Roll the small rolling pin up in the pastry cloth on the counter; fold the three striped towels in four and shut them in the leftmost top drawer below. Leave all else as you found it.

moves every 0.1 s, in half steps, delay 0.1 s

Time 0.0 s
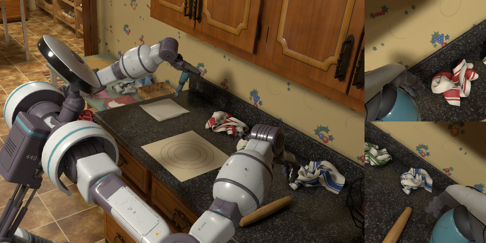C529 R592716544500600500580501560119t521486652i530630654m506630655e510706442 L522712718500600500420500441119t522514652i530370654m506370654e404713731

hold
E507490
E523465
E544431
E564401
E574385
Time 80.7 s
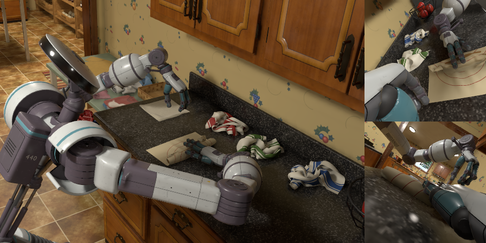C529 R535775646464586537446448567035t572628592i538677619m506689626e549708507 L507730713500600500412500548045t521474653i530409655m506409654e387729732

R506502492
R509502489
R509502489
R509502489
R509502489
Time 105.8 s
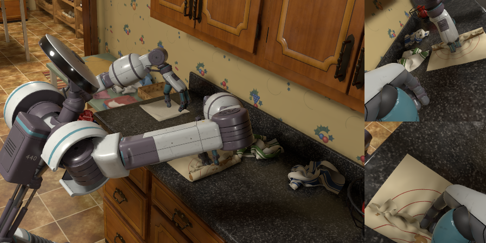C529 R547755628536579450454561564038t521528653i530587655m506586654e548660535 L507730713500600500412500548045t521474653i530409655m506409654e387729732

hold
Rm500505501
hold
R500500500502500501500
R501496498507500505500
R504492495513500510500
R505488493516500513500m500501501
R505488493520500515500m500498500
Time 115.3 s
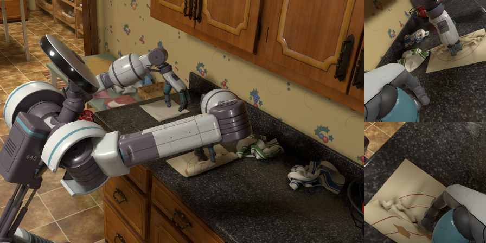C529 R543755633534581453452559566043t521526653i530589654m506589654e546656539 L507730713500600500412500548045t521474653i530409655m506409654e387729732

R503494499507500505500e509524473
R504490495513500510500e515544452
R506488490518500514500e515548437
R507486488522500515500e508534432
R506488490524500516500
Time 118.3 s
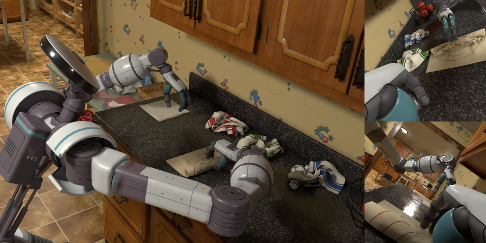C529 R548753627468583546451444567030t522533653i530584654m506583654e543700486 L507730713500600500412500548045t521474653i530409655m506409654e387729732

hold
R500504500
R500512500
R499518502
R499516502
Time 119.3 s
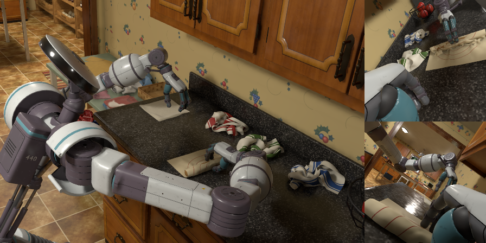C529 R547755628468584544451445568031t522533653i530585655m506585654e543700486 L507730713500600500412500548045t521474653i530409655m506409654e387729732

R493500512479500483500m500499499
R494500510476500484500
R492500510476500484500
R494502510478500485500
R494502510478500485500i500496499m500498500
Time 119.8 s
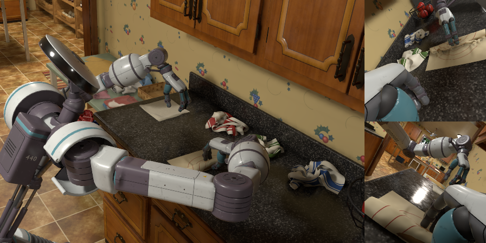C529 R546755630480594528445466576030t521535652i530585654m506585654e545691491 L507730713500600500412500548045t521474653i530409655m506409654e387729732

R492502510478500485500t501505499i500495499
R491502511477500482500t501506499i500494499
R491502511476500484500t501507499m500497500
R493502512478500485500t501508499i500493499m500497499
R493504512478500485500t501509498
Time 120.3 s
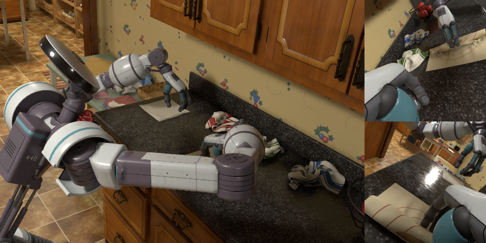C529 R545755631494599509442489581030t521535653i530585654m506585655e547680500 L507730713500600500412500548045t521474653i530409655m506409654e387729732

R491504511478500485500t501508499i500494499
R491504511478500485500t501506499i500496499
R491504511478500485500t501504499i500497499m500498500
R490504513476500484500t501503499m500499500
R490504513476500484500i500498500
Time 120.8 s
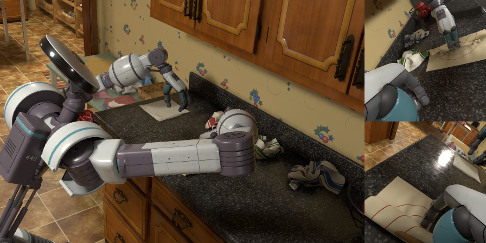C529 R543755633507599490442513580030t521534653i530584654m506584654e548667511 L507730713500600500412500548045t521474653i530409655m506409654e387729732

R491504511478500485500
R491504511478500485500t501506500i500497500m500498500
R491502511478500485500t501506499
R493504512478500485500t501505499
R492504510478500485500
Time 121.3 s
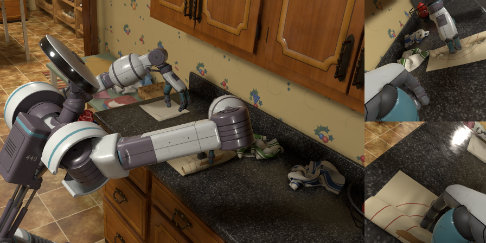C529 R542756635520594472445534576029t521534653i530583655m506584655e546656528 L507730713500600500412500548045t521474653i530409655m506409654e387729732

R492506510478500485500t500502500i500498500
R492504510478498485500i500499499
R494504510478498485500t500500501i500501500m500500499
R494504510482500486500i500501500
Rm500501500
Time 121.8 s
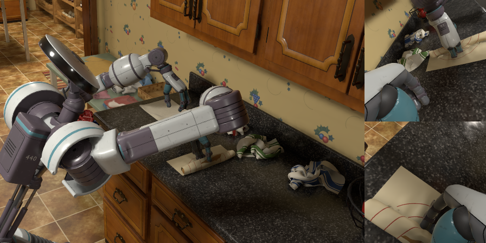C529 R540756637533582454451557566027t521535653i530583654m506582653e543650544 L506730713500600500412500548045t521474653i530409655m506409654e387729732

Rm500502501
Ri500499500
Rt500501499i500499500
Re512530492
Rm500502501
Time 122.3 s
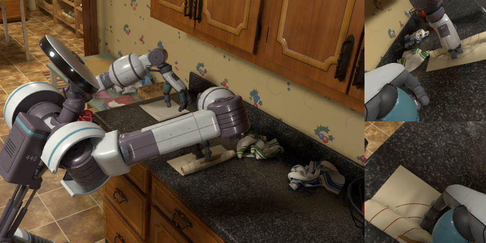C529 R540756637535580452453559565026t521535653i530582654m506580653e545655545 L507730713500600500412500548045t521474653i530409655m506409654e387729732

hold
R501504498498500499500
hold
hold
R500502500t500499500i500501500m500503501e503508499
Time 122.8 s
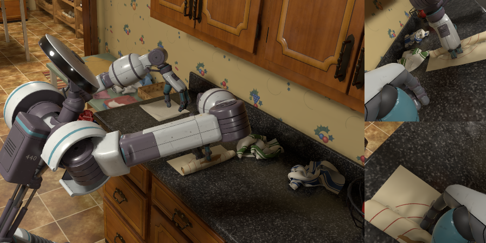C529 R540756637535580452453560565025t522535653i530582654m506580653e547658544 L507730713500600500412500548045t521474653i530409655m506409654e387729732

R499502502500500500500t500498500e506518496
R498500504t500493500i500505500m500507501e508524497
R497500503500502500500t500493500i500506500m500509501e507520494
Rm500509501e503510497
R499502502m500508501
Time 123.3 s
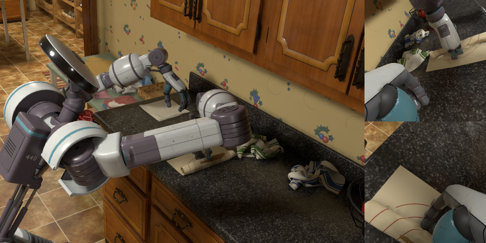C529 R540755638535580452454560566036t521529653i530586654m506584653e548662543 L507730713500600500412500548045t521474653i530409655m506409654e387729732

Rm500509502
hold
R500504500i500502501m500508502
R500500500503500503500t500499501i500503501m500509502
R501494498510500508500m500509501
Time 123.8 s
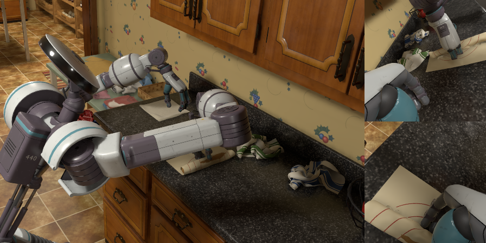C529 R540755638535580452454560566039t521528653i530588655m506587654e548662543 L507730713500600500412500548045t521474653i530409655m506409654e387729732

R504488495516498513500t500499500i500503500m499508501
R506484492520498515500i500500499
R508482490522500515500m500496500
R507486488523500518500i500499500m500494499
R509492489525500519500t500501500i500499500m500496499
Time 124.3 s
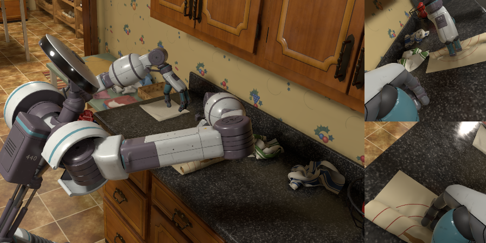C529 R540752637525590465448543573045t521527653i530590654m505594655e549665532 L507730713500600500412500548045t521474653i530409655m506409654e387729732

R509496489527500520500t501500500i500501500m500499499
R509496489528500520500t500504500i500498500m500498500e503554425
R510496487529500523500t500499500i500499500m500499500e500556426
R510498487531500524500t500499500i500499500
R510498487531500524500t500503500i500497500m500498500
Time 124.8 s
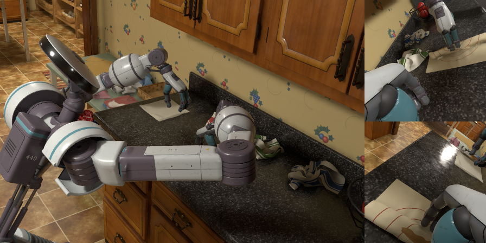C529 R542751635508599489442514580041t521528653i530589655m505590654e550677514 L507730713500600500412500548045t521474653i530409655m506409654e387729732

R508502486529500523500t500500501i500499500m500499500
R509502489530500521500t500501500e490536446
R508502490530500521500t500504499i500497499m500498499e489534452
R508504490530500521500t500502500i500498500m500497500e489540454
R506510490528500522500t500503500m500499500e490548461
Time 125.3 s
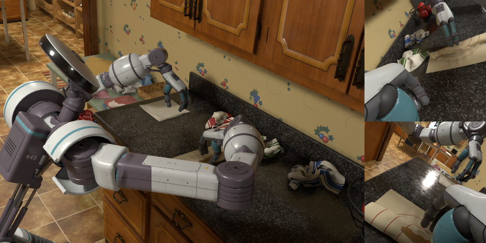C529 R543751634489598516443481580036t522531653i530586654m506588654e548687499 L507730713500600500412500548045t521474653i530409655m506409654e387728732

R506508490528500520500t500499501i500501501e490536468
R506510492527500520500t500501500i500499500m500498500e491534475
R505508493523500518500t500503500i500498500m500498500
R505512493521500517500t500501500m500499500
R505510493520500515500t500501500i500499500e495526487
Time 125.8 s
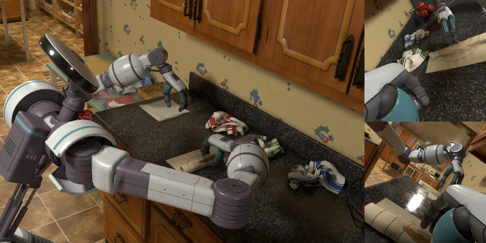C529 R543752633474590535448456573033t522532653i530585655m506585654e545697491 L507730713500600500412500548045t521474653i530409655m506409654e386728732

R504508495515500511500t500499500m500499500e497512492
Rm500498500e499504497
hold
hold
hold
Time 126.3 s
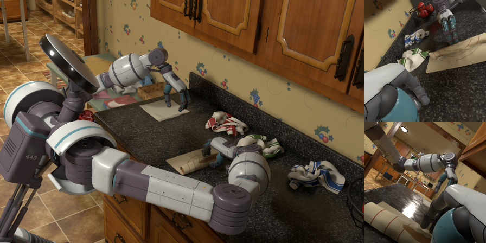C529 R544753632468584545451445568031t522532653i530584655m506584654e544700489 L507730713500600500412500548045t521474653i530409655m506409654e387729732

hold
R500502500
R500506500
R500514500
R500516500
R500514500
hold
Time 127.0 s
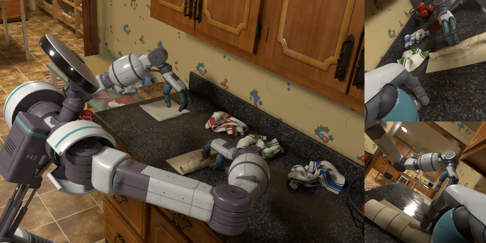C529 R544755632468583545452445568032t522532653i530584655m506584654e544701489 L507730713500600500412500548045t521474653i530409655m506409654e387729732

R500506500
R498504504492500494500
R494502508483500489500i500499500
R492500510478500485500
R492502510476500486500m501497501
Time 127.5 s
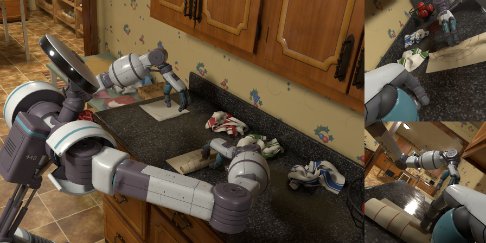C529 R544754632471586541450449570033t522532653i530585655m506585654e545699490 L507730713500600500412500548045t521474653i530409655m506409654e387729732

R494504510476500486500i500498500
R494506508476500484500
R494508508476500484500m500496500
R494508508476500484500i500498499m500495499
R494508508476500484500m500494499
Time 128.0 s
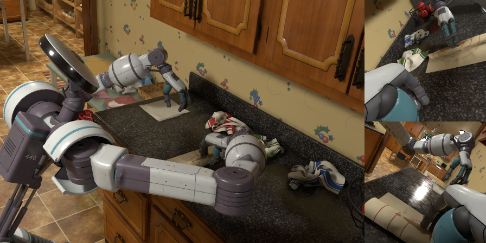C529 R542753634483595525445469577033t522532653i530585655m506587655e547688496 L506730713500600500412500548045t521474653i530409655m506409654e387729732

R495506507475500483500i500498499m500494499
R494496508476500484500m500498500
R492496510478500485500
R492500510478500485500i500501501m500501500
R494502510478500485500m500502500
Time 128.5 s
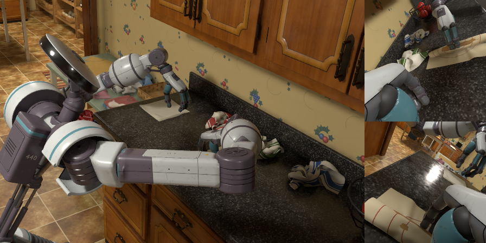C529 R542754636496600506442493581029t522532653i530582654m506581655e548676505 L507730713500600500412500548045t521474653i530409655m506409654e387729732

R494504510478500485500
R494504510478500485500m499502500
R492504510478500485500
R492504508478500485500m500501500
R494504508480500485500
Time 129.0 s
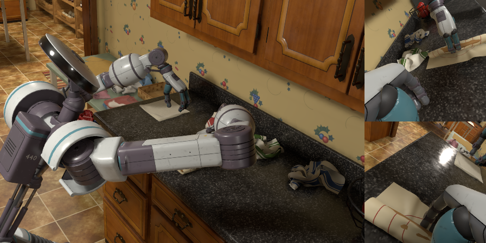C529 R541755637508599488442514580031t522532653i530584655m506584655e548664518 L507730713500600500412500548045t521474653i530409655m506409654e387729732

R494504508480500485500t500501500
R494504508478500485500
R494504510478500485500
R494504510478500485500i500500499
R492504510480500485500
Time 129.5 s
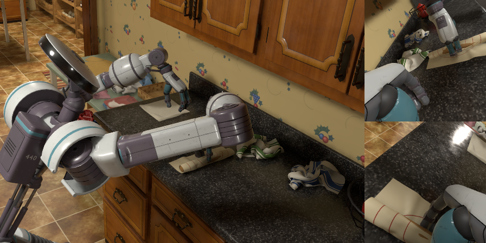C529 R540755638522592469446538575032t522532653i530584655m506584655e546654533 L507730713500600500412500548045t521474653i530409655m506409654e387729732

R494504508481500483500
R495504507480500485500
R496504505487500490500i500500501
hold
hold
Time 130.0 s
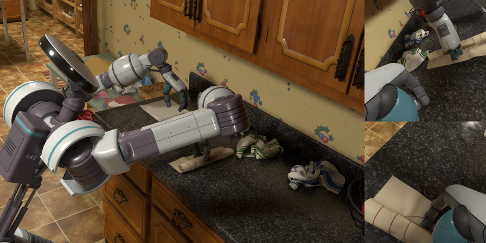C529 R538756640532583454452556567031t522532653i530584654m506583654e545654545 L507730713500600500412500548045t521474653i530409655m506409654e386729732

hold
Re512534492
hold
R503502499
hold
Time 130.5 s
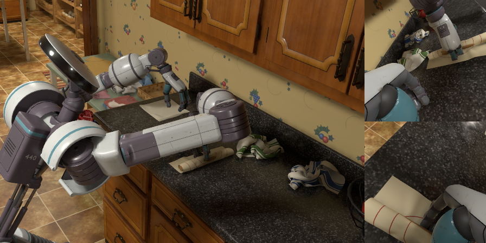C529 R538756640532583454452556567031t522532653i530583655m506583654e547659544 L506730713500600500412500548045t521474653i530409655m506409654e386729732

R499500502t499498499i500503499m500503500
R497500503t499500499i500501499m500501500
R496498505t500497500i500503500m500505500e500504504
R496498505t500497500i500503500m500506500e502510505
Rm500505500e503508499
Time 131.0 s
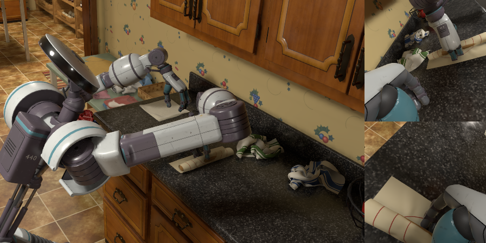C529 R538756640533583454452556567033t521531653i530585654m506584654e547659544 L507730713500600500412500548045t521474653i530409655m506409654e387729732

Ri500502500
hold
hold
R499492502506500502500t500498500i500501500m499503501
R499482502510500506500
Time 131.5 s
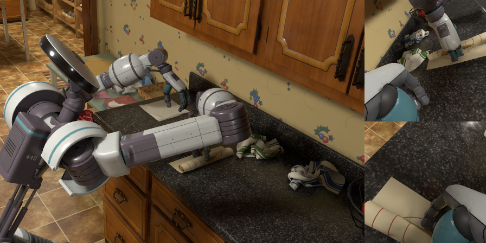C529 R538755641533583454452556567040t521528653i530588654m506588654e547660544 L507730713500600500412500548045t521474653i530409655m506409654e387729732

R503480497515500511500
R506484492520500515500m500499500
R507488488523500518500
R509492489525498519500t501501500i500499500m501498499
R509496489527498520500t501503500
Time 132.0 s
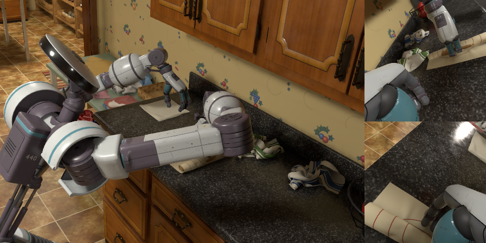C529 R538751640522592469446538575043t521526653i530589654m505590655e549663532 L507730713500600500412500548045t521474653i530409655m506409654e387729732

R509496489527500520500t500501500m500498500
R509496489528500520500t500501500m500499500
R507498488529500523500t500504500i500497500m500498500
R510498487529500523500t500499500i500501500m501500500e499564428
R510500487530500521500t500503500i500498500m500499500
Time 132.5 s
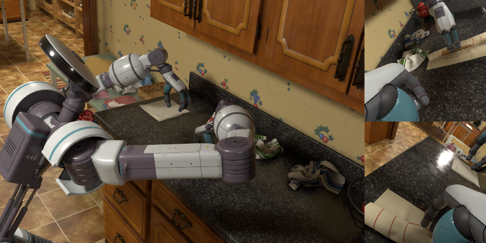C529 R539750638505600493441508581037t521530653i530587654m506588654e550675514 L507730713500600500412500548045t521474653i530409655m506409654e387729732

R509502489530500521500t500499500i500500501
R508504490529500523500t500502500i500498500
R508504490529500523500t500499500i500499500e490546451
R506508490530500521500t500501500i500498499e489538454
R506508490528500520500t500505499i500496499m500498500e490538466
